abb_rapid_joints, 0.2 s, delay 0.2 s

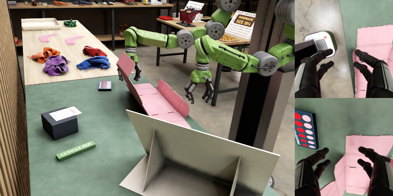R joints 28 18 40 41 155 119 -59, 580 -390 63, 15 21 -97, -98 14 -12, 75, tips 18 -46 147, 18 45 147, -18 45 147, -18 -45 147. L joints -18 -25 74 63 119 149 -58, 435 78 110, -2 0 -100, 97 -26 -2, 55, tips 18 35 146, 18 -36 147, -18 -35 147, -18 35 146. Torso joints 728. Base. Camera 1179 935 637, -43 -79 -43, -88 47 4
T_ROB_R: MoveAbsJ [28.0,17.9,40.3,40.7,154.6,118.9,-58.8], vmax, fine, tool0;
T_ROB_R: g_MoveTo 74.7;
T_ROB_R: Set_thumb [18.1,-45.6,147.1];
T_ROB_R: Set_index [18.4,45.0,147.0];
T_ROB_R: Set_middle [-18.4,45.2,146.9];
T_ROB_R: Set_ring [-18.4,-45.5,146.8];
T_ROB_L: MoveAbsJ [-18.3,-24.6,73.9,63.1,119.1,149.5,-58.0], vmax, fine, tool0;
T_ROB_L: g_MoveTo 54.7;
T_ROB_L: Set_thumb [18.2,35.1,146.4];
T_ROB_L: Set_index [18.4,-35.6,146.7];
T_ROB_L: Set_middle [-18.4,-35.0,146.6];
T_ROB_L: Set_ring [-18.4,35.4,146.4];
Set_torso [727.8];
Set_base [0.0,0.0,0.0];

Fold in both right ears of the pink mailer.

T_ROB_R: MoveAbsJ [28.0,17.9,39.6,40.7,155.3,117.9,-58.4], vmax, fine, tool0;
T_ROB_R: g_MoveTo 75.1;
T_ROB_R: Set_thumb [18.2,-45.8,147.1];
T_ROB_R: Set_index [18.4,45.3,147.0];
T_ROB_R: Set_middle [-18.4,45.5,146.9];
T_ROB_L: MoveAbsJ [-26.0,-4.2,61.3,55.3,121.8,146.7,-44.5], vmax, fine, tool0;
T_ROB_L: g_MoveTo 54.5;
T_ROB_L: Set_thumb [18.1,35.8,146.4];
T_ROB_L: Set_index [18.4,-35.9,146.7];
T_ROB_L: Set_middle [-18.4,-35.2,146.6];
T_ROB_L: Set_ring [-18.4,36.1,146.4];
